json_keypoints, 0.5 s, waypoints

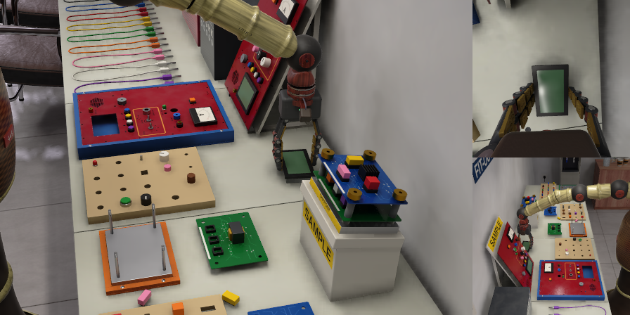R 855 112 855, 0 0 -100, 99 13 0, 73. Base. Camera 736 -1279 1744, -2 84 -54, 100 3 1
{"arm": {"points": [855.4, 111.9, 974.9, 809.4, 106.3, 854.9, 901.4, 118.4, 854.9]}, "base": [0.0, 0.0, 0.000]}

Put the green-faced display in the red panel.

{"arm": {"points": [835.0, 121.1, 1024.9, 793.6, 116.4, 904.8, 876.6, 127.3, 904.9]}, "base": [0.7, 0.0, 0.000]}
